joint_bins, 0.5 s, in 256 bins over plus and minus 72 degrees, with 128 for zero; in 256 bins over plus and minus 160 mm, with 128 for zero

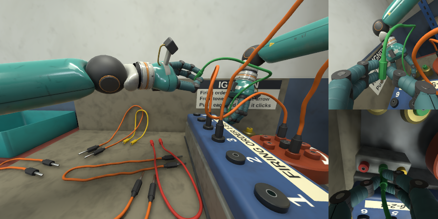R joints 91 61 -82 63 -63 79 11, 576 -279 942, -4 30 -95, -99 -12 1, 1, tips 0 -12 144, 12 6 147, -12 6 144. L joints 68 38 -55 103 37 -11 81, 528 -126 1092, 41 -91 1, -70 -33 -63, 9, tips 0 13 145, 12 -13 146, -12 -13 147. Torso joints 472. Base. Head -4 13. Camera 200 -6 1075, 97 -7 -23, -7 -100 0

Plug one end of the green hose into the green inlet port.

127 128 128 128 128 127 128 0 128 129 127 128 119 122 128 135 136 128 128 128 128 128 128 128 0 128 128 128 128 128 128 128 128 128 128 128 128 128 128 128
